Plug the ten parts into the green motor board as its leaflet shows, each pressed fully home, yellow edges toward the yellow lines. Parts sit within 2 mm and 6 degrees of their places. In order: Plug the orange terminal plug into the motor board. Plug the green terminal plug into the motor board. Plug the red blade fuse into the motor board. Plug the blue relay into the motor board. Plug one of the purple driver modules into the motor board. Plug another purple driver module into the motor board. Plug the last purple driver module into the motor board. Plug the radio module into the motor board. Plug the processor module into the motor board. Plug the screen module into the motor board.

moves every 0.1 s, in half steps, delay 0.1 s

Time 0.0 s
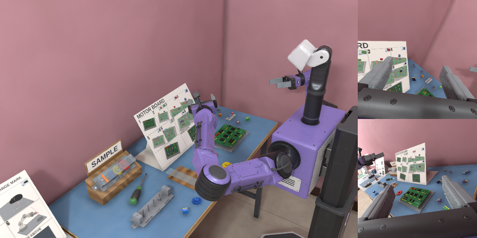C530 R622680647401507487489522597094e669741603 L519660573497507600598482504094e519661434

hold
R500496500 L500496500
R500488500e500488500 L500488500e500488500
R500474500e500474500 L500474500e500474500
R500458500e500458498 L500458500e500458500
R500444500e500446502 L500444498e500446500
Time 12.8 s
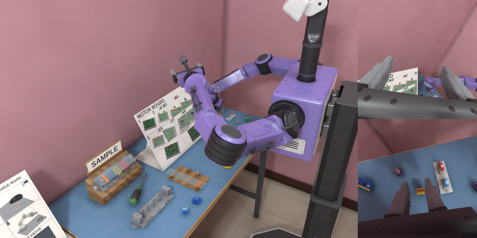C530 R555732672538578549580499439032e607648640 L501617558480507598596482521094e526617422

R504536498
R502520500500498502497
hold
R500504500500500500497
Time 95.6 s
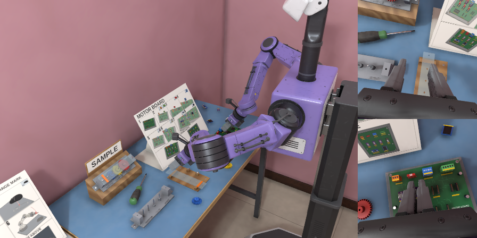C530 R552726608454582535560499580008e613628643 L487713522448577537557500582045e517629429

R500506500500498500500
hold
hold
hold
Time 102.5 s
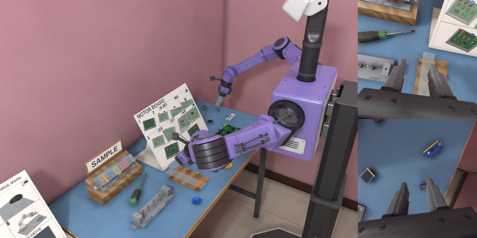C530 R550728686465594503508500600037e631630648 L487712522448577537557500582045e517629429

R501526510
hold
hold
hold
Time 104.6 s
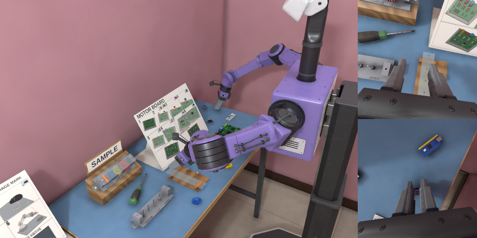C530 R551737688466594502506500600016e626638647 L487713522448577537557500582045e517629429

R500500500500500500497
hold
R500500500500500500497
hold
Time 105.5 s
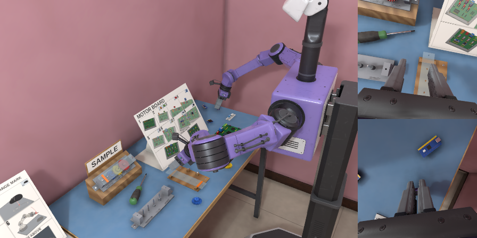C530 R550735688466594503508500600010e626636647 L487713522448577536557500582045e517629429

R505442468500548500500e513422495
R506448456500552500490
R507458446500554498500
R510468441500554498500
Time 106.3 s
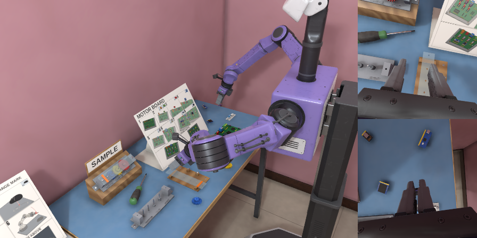C530 R552721675472594520556500583010e625612643 L487713522448577536557500582045e517629429

R512492433498556500500
R513494431498556500500
R513496431500556500500
R513498431500556500500
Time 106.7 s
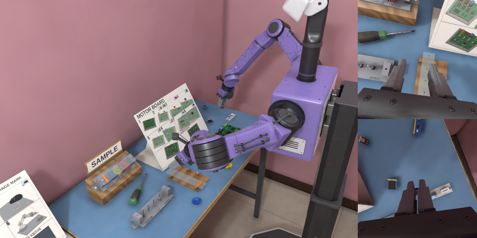C530 R554720664478594527578500563010e617603636 L487713522448577536557500582045e517629429

R513500431500554500500
R513500429500554500500
R513500429500554500500
R513502429500554500500e459488466
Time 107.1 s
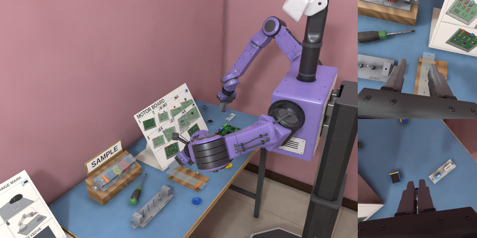C530 R556719652488594532594500534010e608598629 L487713522448577536557500582045e517629429

R513502429500556500500
R511502427498554500500
R513504427498554498500
R513504427498554498500
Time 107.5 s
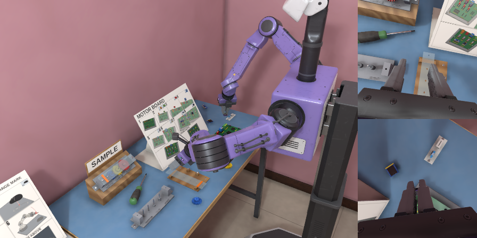C530 R557720643496594534600500509010e604597626 L487713522448577536557500582045e517629429

R513506427500554500500
R513508427500554500500
R513512427500554500500
R511514427500554500500
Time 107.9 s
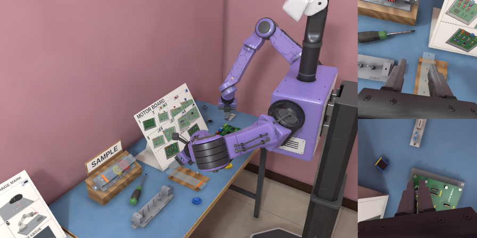C530 R559720631507594534598500480010e599597622 L487713522448577536557500582045e517629429

R511522431500554500500e463522482
R510530439498552500500e463528484
R508536455498540500500e469532491
R504536474498528500500
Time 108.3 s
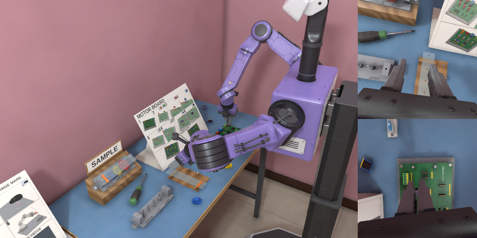C530 R561724620517594530587500450010e592602619 L487713522448577537557500582045e517629429

R503528488
hold
hold
hold
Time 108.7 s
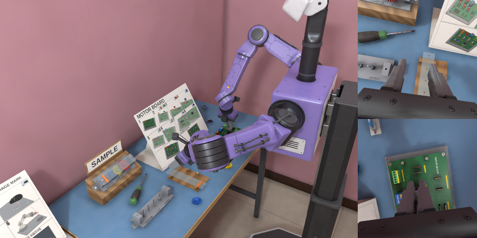C530 R561728617520594528582500442010e590605619 L487713522448577537557500582045e517629429

hold
R500504500495500493500
R500506500491500487500
R500510500491500487500
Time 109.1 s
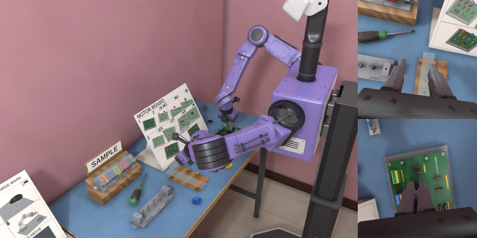C530 R561728617521594527582498442010e590605619 L487713522448577537557500582045e517629429

R498510502
R496508502
R496506502500500500500
R498506500505500507500
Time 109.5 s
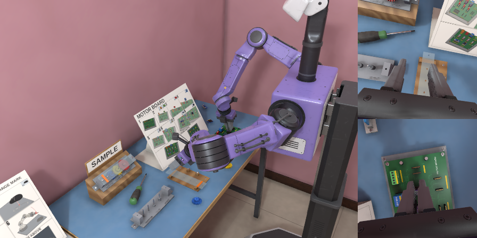C530 R561730617526594524581492442010e590608621 L487712522448577537557500582045e517629429

R500508500509500513500
R500512498509500513500
R500514498
hold
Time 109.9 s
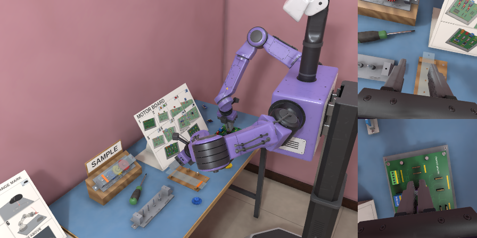C530 R561730617521594528582499442010e589607619 L487712522448577537557500582045e517629429

hold
hold
R500510500
hold
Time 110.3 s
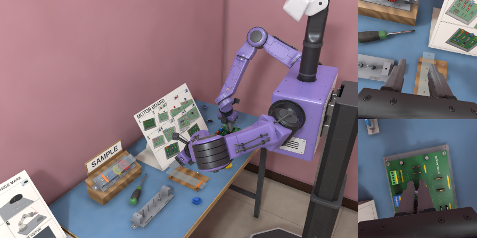C530 R561730617520594529581500442010e589607619 L487712522448577537557500582045e517629429

hold
R500510500
R500514500
hold
hold
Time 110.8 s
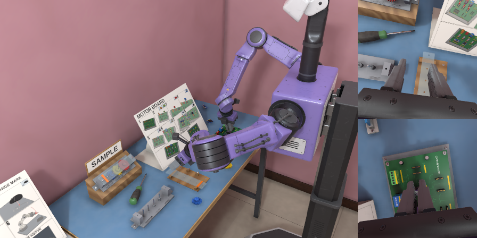C530 R561731617520594528581500442010e589607619 L487712522448577537557500582045e517629429

hold
R500508500
R500502500498500500511
hold
R500500500
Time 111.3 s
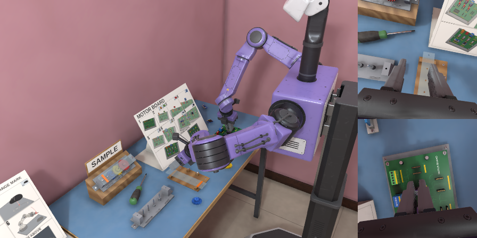C530 R561731617520594528582500442020e589607619 L487713522448577537557500582045e517629429

hold
L500498496
R500488500 L492496477500496500500
R500478500500498500500 L480496454500492500500
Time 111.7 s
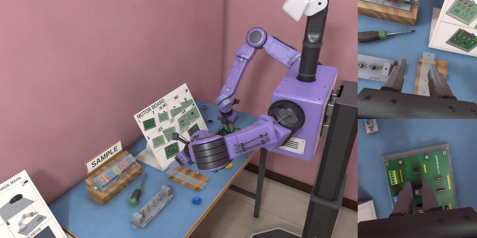C530 R561731617520594528581500442021e589607619 L487712522448577537557500582045e518629428

R498468500500488500500 L467492423500486502500
R498462500498476500505 L458488396500480502500
R498462500498462500500 L451486379500478500500
R496462500496454502511e521460492 L450486371500476500500
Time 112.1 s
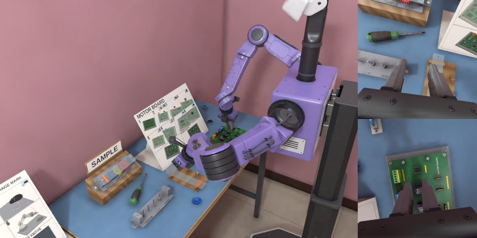C530 R561727617519594528584499446021e591604619 L483711513445577533552500585045e525632420

R494464501496450500500e523462492 L448488369500476500500
R492464501496450500505e525462494 L448490369500474500500
R490464501496450500500e526466496 L448494369500474500500
R488464501496450500508 L450496373500476500500
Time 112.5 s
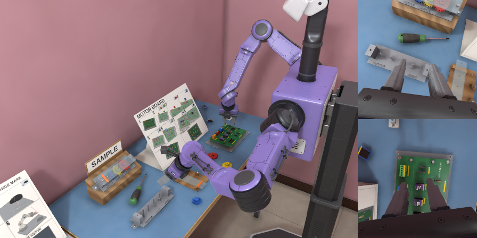C530 R560721617511595530595499469037e595598618 L474709493442577526541500591045e544646406

R484466500496448500500 L458502392500480500500
R478470500496448500500 L468508417500484502500
R474474500496448500500 L481508450
R470480501494450499500 L490506475
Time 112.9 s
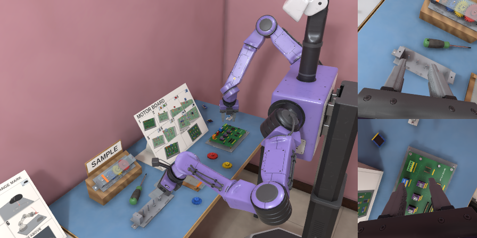C530 R558716617503595530600498496045e599593618 L467709475439577520530499595045e556652402

R464486503494450499500
R462494500494450501500
R462502500496448502500
R462506498496448502500
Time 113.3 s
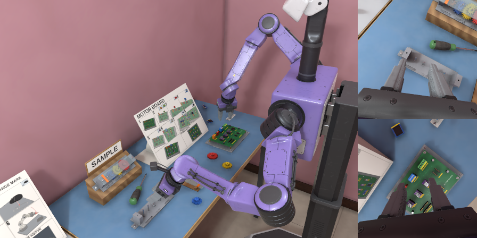C530 R552713617494596526596498527045e602593620 L466710472438576518528500596045e557653402

R468514499496450500500
R472518499496454500500
R484516500498466500500
R492510499
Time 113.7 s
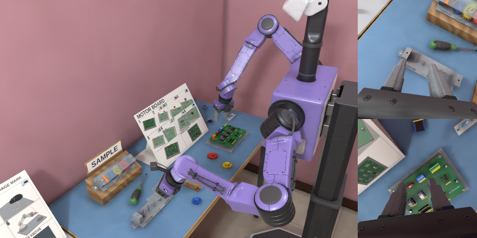C530 R547715617489597522587499549045e601595622 L466710472438576518528500596045e557653402

L500500500
hold
R500500500
hold
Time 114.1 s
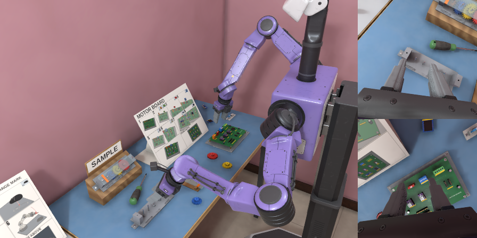C530 R546716617487597521583499556045e601596623 L466710472438576518528500596045e557653402

B501500499
B509500492
B524500480
R498504504498500500500 L495502506 B540499469
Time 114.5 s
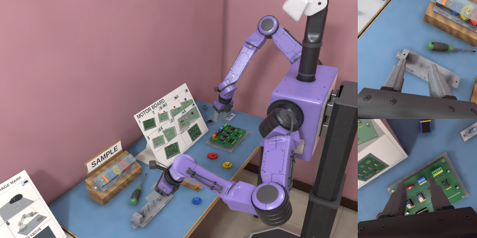C530 R547716619487597522584499554045e601596624 L464709476438576520530500595045e555653403

R493508509e498498496 L491506511498500498500 B550499464
Re498498496 B552499461
B547499464
B535500471
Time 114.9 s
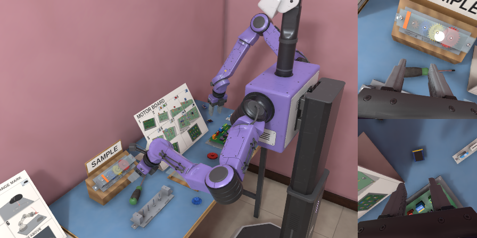C530 R541717640490597522590499544045e597596636 L442711507441577526541500591045e527652422

B519500485
R505494492 L507494491
hold
hold
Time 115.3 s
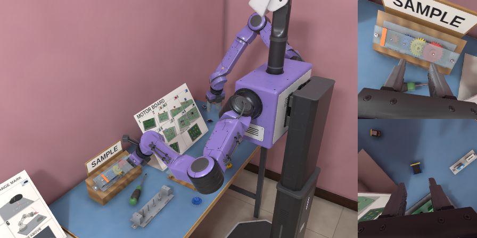C530 R541717646490597522591500541045e595595642 L437710517442577528544500590045e514652432

hold
hold
hold
hold
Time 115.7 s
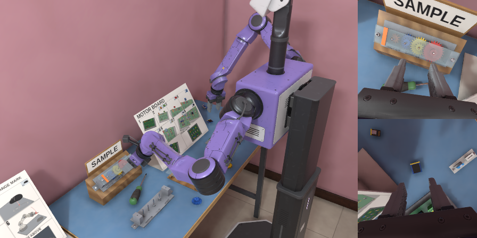C530 R541717646490597522591500541045e596595642 L437710517442577528544500590045e515653432

hold
hold
hold
R519502514500490500500
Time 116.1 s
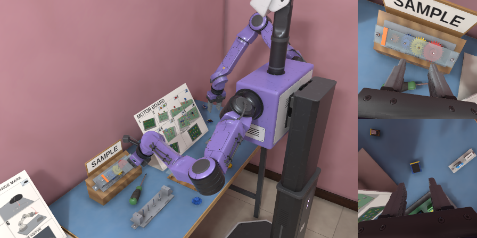C530 R541716646490597523591500541045e596595642 L437710517442576529544500590045e515653432

R538502526498480498500
R564504544498468498500
R579506558498460496500
R584506572498454496500
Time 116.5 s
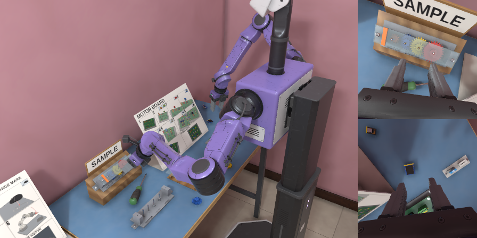C530 R547717650489597521586499550045e600595644 L437710517442577529544500590045e515653432

R571508581498452496494
R526508583496450496500
R477508576496450496494
R430504558496450496500
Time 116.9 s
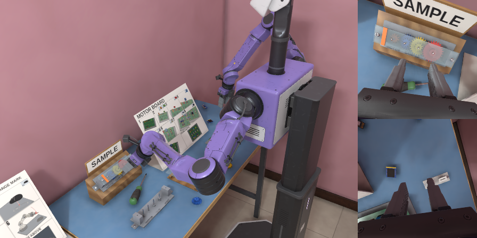C530 R556718662486598516571499571035e613596649 L437710517442576529544500590045e515653432

R400502539498450496500
R385500521498450496500
R378500511498450498500
R377500504498448498500
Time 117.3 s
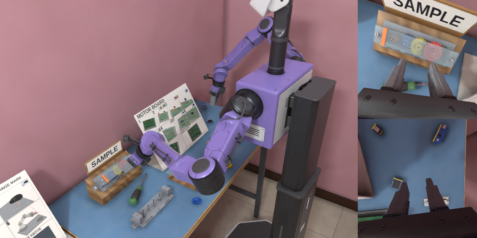C530 R542718669485598511549498587035e610604653 L437710517442577528544500590045e515653432

R377500502496448498500
R377500501496448498500
R377500501496450498500
R375500500498450498500
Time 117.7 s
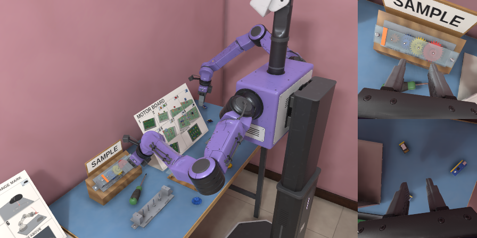C530 R523719670485599505524499597035e599614653 L437710517442577528544500590045e515653432

R379502501498452498500
R402522499498458500500
R428544499498470500500
R458564500500482500500
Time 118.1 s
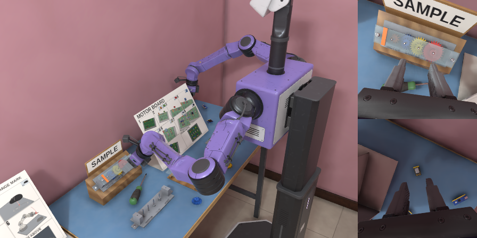C530 R505720671486599500500500600035e586625649 L437710517442577529544500590045e515653432

R478570500
R492564499
R498550500
R500532500
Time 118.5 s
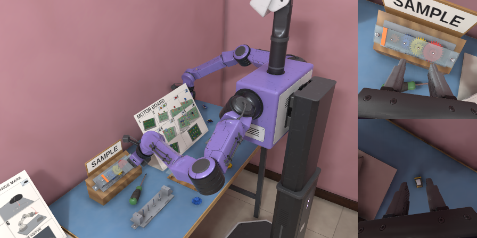C530 R502730670487599499494500600035e579637645 L437710517442577529544500590045e515653432

hold
hold
hold
R500500500
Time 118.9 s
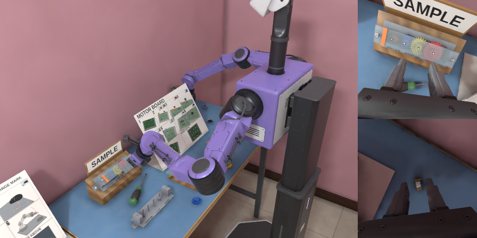C530 R502733670486599499494500600035e579639644 L437710517442577529544500590045e515653432

hold
R500502500500500500497
R502518502500498500500
R504534502500496502497
R504538502
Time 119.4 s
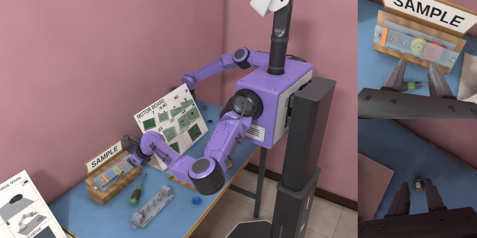C530 R502734671486599499494500600029e578640644 L437710517442577529544500590045e515653432

R502532502500498500497
R500518500
R500510500500500500497
hold
